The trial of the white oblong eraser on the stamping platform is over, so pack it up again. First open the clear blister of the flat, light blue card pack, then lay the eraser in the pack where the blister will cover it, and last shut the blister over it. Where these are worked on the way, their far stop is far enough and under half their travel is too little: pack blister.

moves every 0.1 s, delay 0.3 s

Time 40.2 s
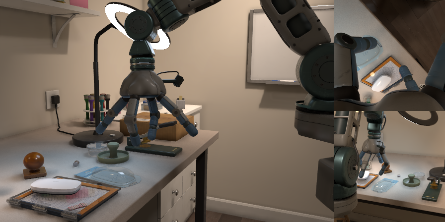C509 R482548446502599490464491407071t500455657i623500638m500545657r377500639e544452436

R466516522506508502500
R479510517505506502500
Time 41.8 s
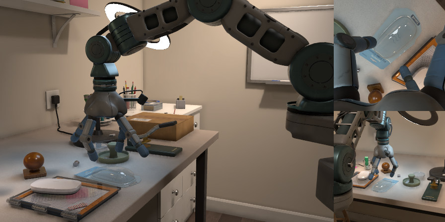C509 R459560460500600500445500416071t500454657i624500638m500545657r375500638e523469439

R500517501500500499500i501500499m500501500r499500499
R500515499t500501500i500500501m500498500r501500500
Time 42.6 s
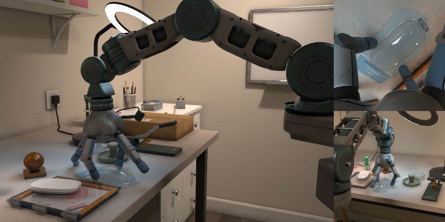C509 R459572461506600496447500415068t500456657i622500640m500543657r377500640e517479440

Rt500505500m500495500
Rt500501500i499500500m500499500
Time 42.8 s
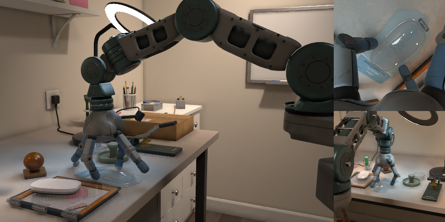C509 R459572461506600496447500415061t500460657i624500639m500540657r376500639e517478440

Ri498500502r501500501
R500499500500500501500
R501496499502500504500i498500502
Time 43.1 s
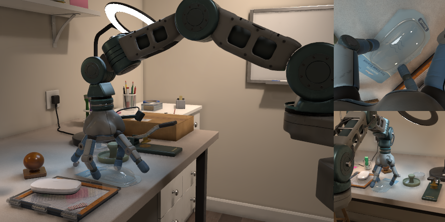C509 R459572461506600496447500415059t500462658i624500638m500540658r376500638e517478440

R503492498504500507500t500502499m500497499r501500501
R505488497506500510500
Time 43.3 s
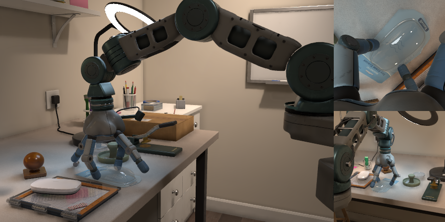C509 R459572461505600496447500415060t500461658i623500639m500540658r377500639e517478441

R505487497507500511500i499500501
R506486496508500513500t500501500
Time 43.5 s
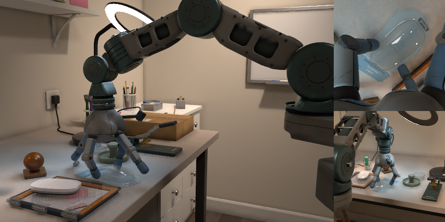C509 R459571460500600499447500415060t500461658i621500641m500540658r377500639e520474440

R508485495509500514500e532474490
R510484494510500515500i501500499e533477489
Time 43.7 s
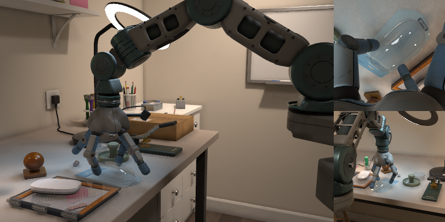C509 R460568460492600505447500415059t500461657i621500641m500539657r378500640e525468438

R511485494510500515500
R511487492510500515500
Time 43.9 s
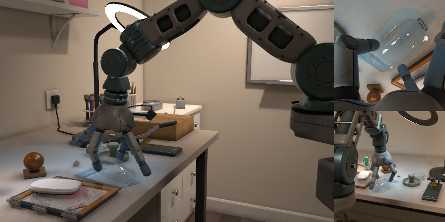C509 R461566459484598509447499415059t500461657i621500641m500539657r378500640e528465437

R512489492509500515500
R512490493509500514500
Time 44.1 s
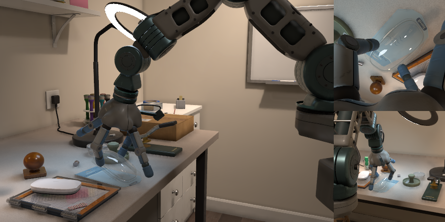C509 R463562458473595517447500415059t500461658i621500641m500539657r378500640e536460435

R511492493508500513500
R509494494507500510500
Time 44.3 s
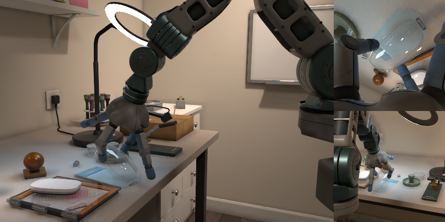C509 R465559457462589524447500415059t500461658i621500641m500539657r378500640e542455432

R507496496505500507500
R504498498502500504500
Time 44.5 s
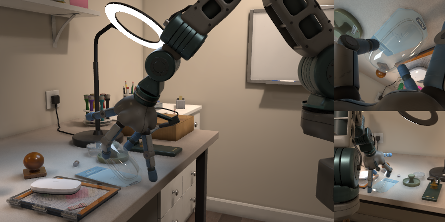C509 R467557456453583529447500415059t500461658i621500641m500539657r378500640e547453430

hold
hold
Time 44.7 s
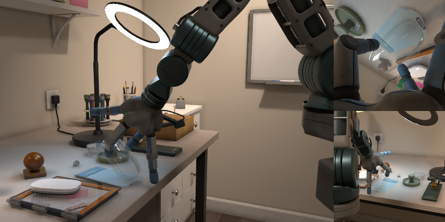C509 R469556454447578533447500415059t500461658i621500640m500539657r378500640e550451427

hold
hold
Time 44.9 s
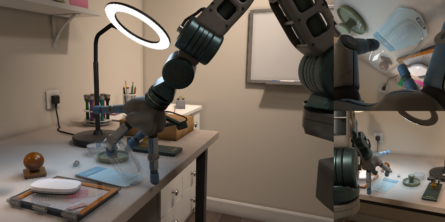C509 R470555454445577534447500415059t500461658i621500640m500539657r378500640e551451427

R500500499
hold
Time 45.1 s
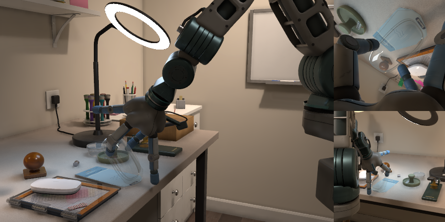C509 R470555454445577534447500415059t500461658i621500640m500539657r378500640e551451427

R500501499
hold
hold
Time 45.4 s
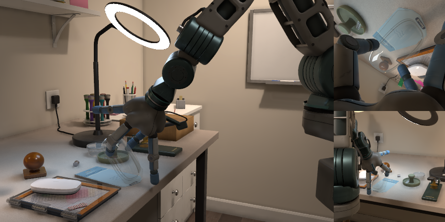C509 R470556454445577534447500415059t500461658i621500640m500539657r378500640e551451427

hold
Rt500501500m500499500
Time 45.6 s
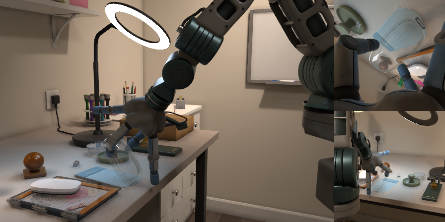C509 R470556454445577534447500415059t500461658i621500640m500539657r378500640e551451427

Rt500501500m500501500
Rt500498500m500502500
Rt500497500m500503500
hold
Rt500498500i501500499r499500499
R500493500t500495500i502500498m500504500
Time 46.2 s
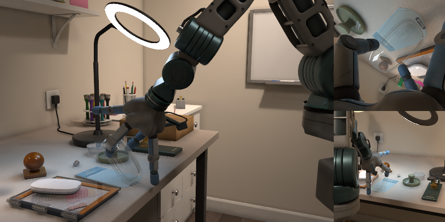C509 R470556454445577534447500415061t500460658i621500640m500541657r378500640e550451427

R500483500m500504500
R498471500501500499500r499500499
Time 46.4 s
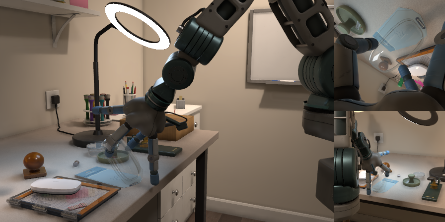C509 R470556454445577534447500415065t500458658i622500640m500542658r378500640e550451427

R495462502501500498500i501500499r499500499
R488458505501500496500i501500499
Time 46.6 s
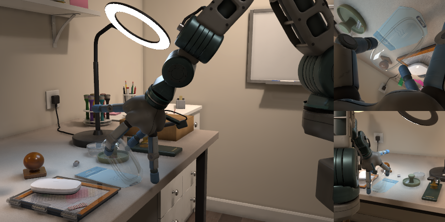C509 R470552454445577533447499415071t500455658i623500639m500544658r377500639e553449427

R478458510502501492500
R468463514502501490500
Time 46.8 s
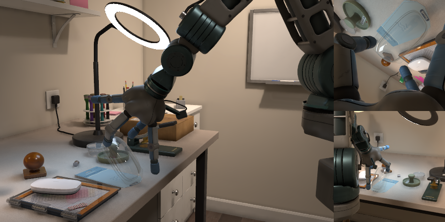C509 R469547454446577534447501415073t500454658i623500639m500546658r377500639e555448426

R461471518501501490500
R458481523501501492500
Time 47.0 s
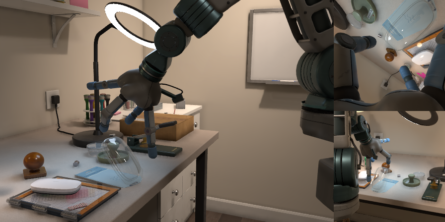C509 R466537455449579535447503415074t500453658i624500639m500546658r376500639e558446427

R456493526500501494500
R455501527499500496500
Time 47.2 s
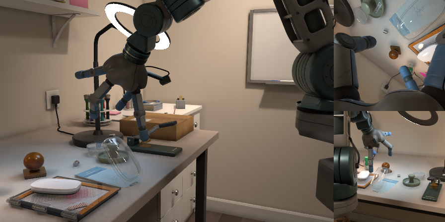C509 R459530459455582536447508415074t500453658i624500638m500546658r376500639e554446426

R455503528499500498500
R458508527499501499500
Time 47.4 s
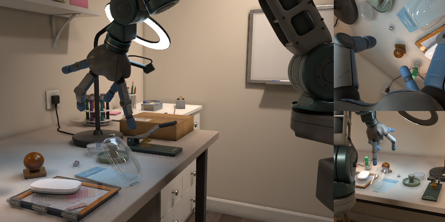C509 R448527465462585536448512416074t500453658i624500638m500546658r376500638e539452427

R461517524499501498500
R471529518499500498500
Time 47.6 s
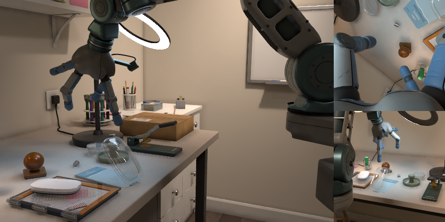C509 R438528471464587535448512415074t500453658i624500638m500546658r376500638e528459429

R485539510499500499500e481531508
R501536501499501499500e498515507
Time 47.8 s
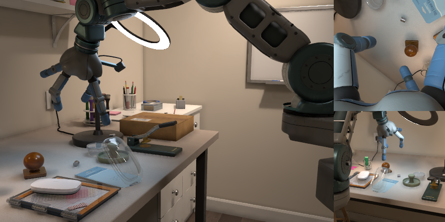C509 R430531477467588533448512416074t500453658i624500638m500546658r376500638e518468430

R514525492e511493503
R520509486499500499500e517480499
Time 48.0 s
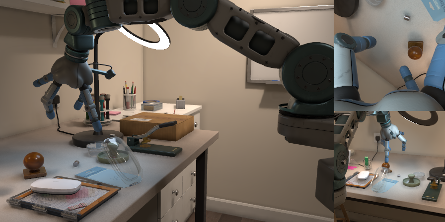C509 R426537478468589532448512415074t500453658i624500638m500546658r376500638e514473431

R520493487499500498500e516482498
R518486489499500498500e515482497
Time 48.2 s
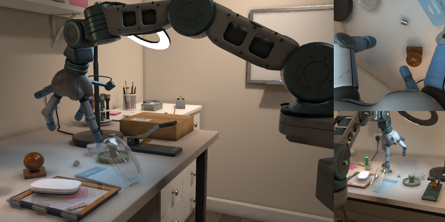C509 R429546477470590532447512416074t500453658i624500638m500546658r376500638e515475432

R519486489498500498500
R521487487498501497500
